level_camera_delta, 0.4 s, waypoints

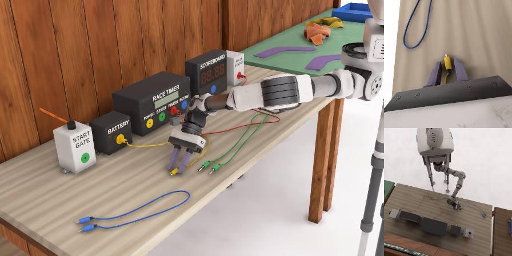R -82 765 1242, -40 73 -56, -82 0 57, 30. Base. Camera 781, -2 45 89, 100 4 0

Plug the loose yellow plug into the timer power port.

R500502500501500500470 B500500500
